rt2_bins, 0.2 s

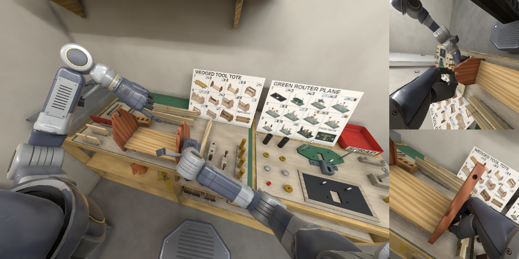R 427 106 82, 15 21 -97, 99 -4 14, 0, tips 14 35 124, 17 55 126, 7 45 63, -10 43 56, -22 41 51. L 478 248 288, 54 -18 -82, 49 86 12, 0, tips 33 -78 94, 29 -110 122, 5 -40 64, -9 -37 59, -22 -37 55. Base. Head 9 49. Camera 111 14 624, 65 10 -75, 15 -99 0

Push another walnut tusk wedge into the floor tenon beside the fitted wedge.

0 126 123 131 125 111 119 255 128 127 128 128 130 128 128 128 128 128 128 128 128 128 128 128 128 128 128 128 128 255 128 128 128 128 128 128 128 128 128 128 128 128 128 128 128 128 128 128 128 128
